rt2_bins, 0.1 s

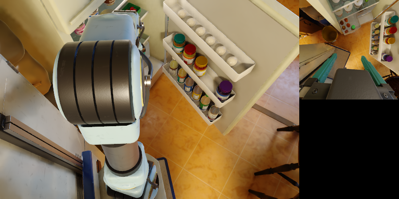R 550 -182 1052, 13 4 -99, 29 -96 0, 80. Camera 72 -191 1736, 44 -4 -90, -19 -98 -4

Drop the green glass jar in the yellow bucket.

0 138 127 111 129 127 132 0
